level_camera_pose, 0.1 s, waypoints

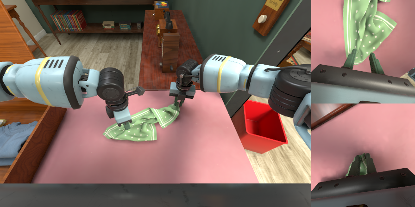R 118 522 409, -4 100 0, 99 4 -15, 17. L -120 451 256, 1 100 0, 38 0 -93, 38. Base. Head 0 52. Camera 535, 0 79 62, 100 0 0
R530631352496600500599504485017 L470613314501600500538500407038 B500500500 E500500

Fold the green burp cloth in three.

R529631352497600500599503484010 L470613314501600500537500407038 E498500
